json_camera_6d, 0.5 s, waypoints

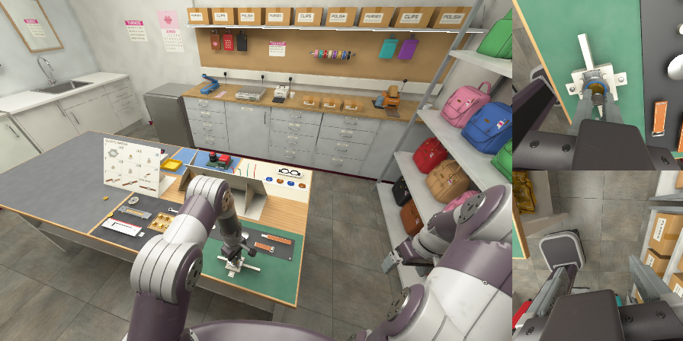R 459 309 600, 0 77 64, 100 5 -5, 94. L -88 378 825, 1 77 63, 65 -49 59, 19. Base. Camera 875, 0 -77 -64
{"right": {"position": [0.459, 0.309, 0.600], "rotation": [0.072, -0.637, 0.767, 0.997, 0.047, -0.055], "gripper": 0.094}, "left": {"position": [-0.088, 0.378, 0.825], "rotation": [-0.762, -0.408, 0.503, 0.648, -0.486, 0.586], "gripper": 0.019}, "base": [0.000, 0.000, 0.000]}

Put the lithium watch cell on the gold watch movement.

{"right": {"position": [0.460, 0.309, 0.600], "rotation": [0.072, -0.636, 0.768, 0.997, 0.047, -0.055], "gripper": 0.094}, "left": {"position": [-0.094, 0.388, 0.833], "rotation": [-0.762, -0.412, 0.501, 0.648, -0.484, 0.588], "gripper": 0.015}, "base": [0.000, 0.000, 0.000]}
